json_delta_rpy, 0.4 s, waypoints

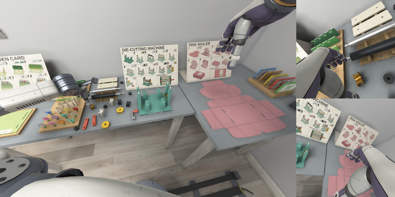R 481 -137 405, 0 0 -100, 100 0 0, 96, tips 15 -12 123, 21 106 124, 4 106 125, -13 107 122, -28 104 102. L 460 471 80, 0 0 -100, -74 -67 0, 83, tips 15 3 124, 21 -93 126, 4 -95 125, -13 -96 122, -28 -93 108. Base. Camera 128 18 540, 67 16 -72, 23 -97 0

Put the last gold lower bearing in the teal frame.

{"right": {"position": {"x": -0.2, "y": 0.0, "z": 0.1}}, "left": {"position": {"x": 1.6, "y": 1.5, "z": -6.2}, "rotation": {"roll": 0.3, "pitch": -0.4, "yaw": -21.1}, "grip": 0.52, "thumb": {"thumb_x": 0.0, "thumb_y": -19.3, "thumb_z": 0.3}, "index": {"index_x": -0.1, "index_y": 14.5, "index_z": -0.1}, "middle": {"middle_x": -0.1, "middle_y": 17.9, "middle_z": 0.0}, "ring": {"ring_x": 0.0, "ring_y": 16.7, "ring_z": 0.2}, "little": {"little_x": -0.2, "little_y": 15.4, "little_z": 2.0}}}
